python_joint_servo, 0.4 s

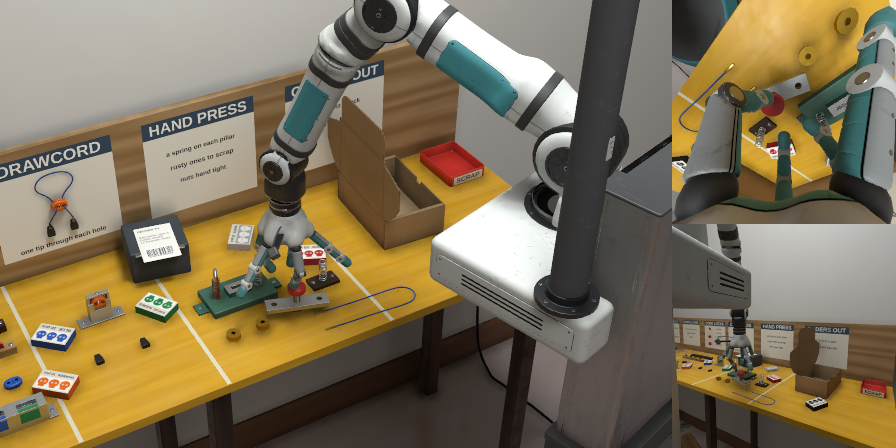R joints -16 56 99 0 25 35, 564 143 97, 0 0 -100, 94 -33 0, 51, tips 0 -33 147, 107 -35 134, 20 27 147, -19 27 147, -110 -36 132. Torso joints 868. Base. Camera -624 1204 1370, 57 -57 -59, -71 -71 0
arm.servo_j([-0.276, 0.983, 1.720, 0.001, 0.434, 0.615])
arm.gripper.move(0.051)
arm.move_thumb(0.000, -0.033, 0.147)
arm.move_index(0.107, -0.035, 0.134)
arm.move_middle(0.020, 0.027, 0.147)
arm.move_ring(-0.019, 0.027, 0.147)
arm.move_little(-0.110, -0.036, 0.132)
torso.move(0.868)
base.move(0.000, 0.000, 0.000)

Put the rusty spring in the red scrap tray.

arm.servo_j([-0.334, 1.088, 1.396, -0.004, 0.659, 0.628])
arm.gripper.move(0.034)
arm.move_thumb(0.000, -0.024, 0.147)
arm.move_index(0.113, -0.037, 0.129)
arm.move_middle(0.014, 0.019, 0.147)
arm.move_ring(-0.014, 0.020, 0.147)
arm.move_little(-0.112, -0.037, 0.130)
